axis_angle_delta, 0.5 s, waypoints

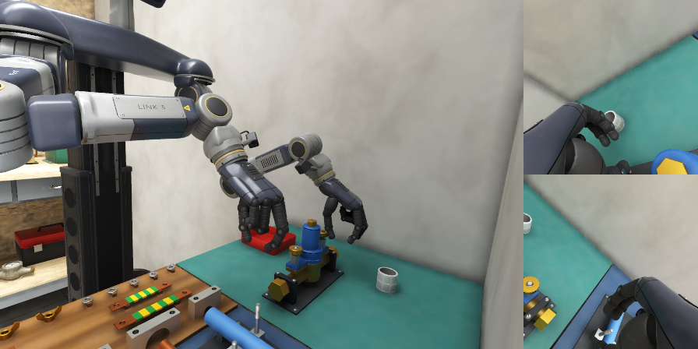R 517 -49 162, 0 0 -100, 100 -2 0, 34, tips 15 22 124, 24 72 125, 6 72 125, -10 40 66, -22 39 60. L 594 208 109, 0 0 -100, -99 -11 0, 29, tips 21 -26 124, 24 -70 125, 6 -70 125, -10 -40 66, -22 -39 60. Base. Camera 757 -441 353, -52 84 -16, 84 53 5

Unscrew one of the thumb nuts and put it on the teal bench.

right position: -0.1 0.1 0.1; gripper: 3.5; thumb: 0.0 0.0 0.0; index: 0.0 0.0 0.0; middle: 0.0 0.0 0.0; ring: 0.0 0.0 0.0; little: 0.0 0.0 -0.1
left position: -4.2 -0.5 0.2; rotation: 0.11 0.78 -0.62 0.2; gripper: 3.5; thumb: -0.8 0.6 0.1; index: 0.0 0.0 0.0; middle: 0.0 0.0 0.0; ring: 0.0 0.0 0.0; little: 0.0 0.0 0.0
base: 0.0 0.0 0.0
